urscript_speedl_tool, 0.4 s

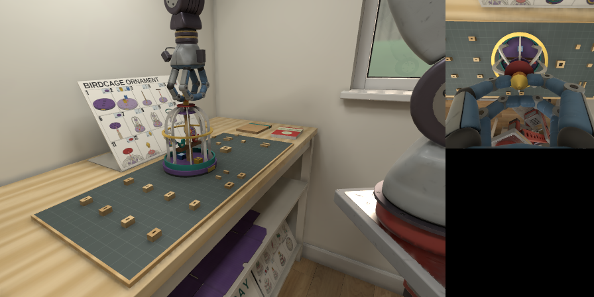R -92 98 691, 0 100 -1, 51 1 86, 18, tips 17 -17 130, 18 17 130, -18 6 127, -18 -5 126. Base. Camera 1105, -1 33 95, 100 2 0

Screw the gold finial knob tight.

speedl(in_tool([0.003, -0.013, 0.000, 0.00, 0.00, 0.72]), a=5)
rq_move(248)
set_thumb([0.000, 0.000, 0.000])
set_index([0.000, 0.000, 0.000])
set_middle([0.000, 0.000, 0.000])
set_ring([0.000, 0.000, 0.000])
set_base([0.000, 0.000, 0.000])
